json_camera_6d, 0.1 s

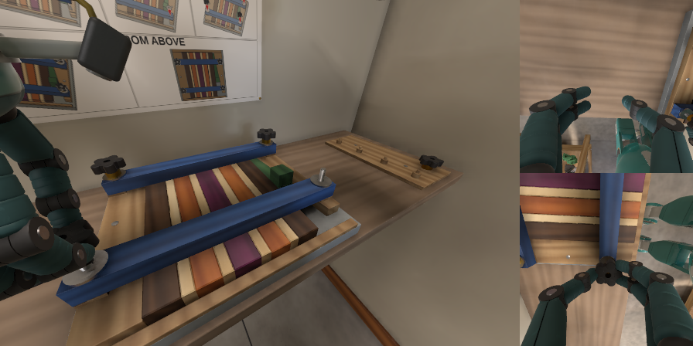R -149 48 129, -1 85 53, 55 45 -70, 21, tips 0 -19 145, 12 19 146, -12 19 146. L -352 42 81, 0 83 56, 89 -26 38, 44, tips 0 31 145, 12 -30 146, -12 -30 146. Base. Head -22 33. Camera 211, 0 -84 -55
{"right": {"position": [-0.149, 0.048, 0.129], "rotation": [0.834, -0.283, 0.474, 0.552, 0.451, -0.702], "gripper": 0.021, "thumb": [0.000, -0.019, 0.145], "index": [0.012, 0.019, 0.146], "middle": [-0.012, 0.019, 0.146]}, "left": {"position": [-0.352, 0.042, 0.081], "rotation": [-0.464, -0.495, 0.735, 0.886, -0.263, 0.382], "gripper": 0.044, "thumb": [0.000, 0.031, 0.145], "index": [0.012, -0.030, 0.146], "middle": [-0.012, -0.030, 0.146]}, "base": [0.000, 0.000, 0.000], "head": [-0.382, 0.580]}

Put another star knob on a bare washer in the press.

{"right": {"position": [-0.149, 0.054, 0.133], "rotation": [0.834, -0.283, 0.474, 0.552, 0.451, -0.702], "gripper": 0.007, "thumb": [0.000, -0.012, 0.142], "index": [0.012, 0.015, 0.145], "middle": [-0.012, 0.013, 0.144]}, "left": {"position": [-0.352, 0.042, 0.081], "rotation": [-0.464, -0.495, 0.735, 0.886, -0.263, 0.382], "gripper": 0.044, "thumb": [0.000, 0.031, 0.145], "index": [0.012, -0.031, 0.147], "middle": [-0.012, -0.030, 0.146]}, "base": [0.000, 0.000, 0.000], "head": [-0.382, 0.580]}
